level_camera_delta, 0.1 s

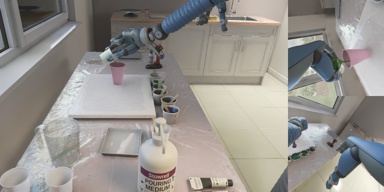R 361 204 1264, 0 100 0, -48 0 88, 154, tips 26 -17 196, 37 167 199, 7 168 200, -22 168 194. L -172 385 1239, -86 46 -24, 27 0 -96, 59, tips 26 -29 198, 42 -114 200, 11 -115 199, -19 -69 90. Camera 595, 1 45 89, 100 -3 0

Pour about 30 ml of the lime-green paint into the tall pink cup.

L500500500500500500485t501489498i499506499m500505498r500500500
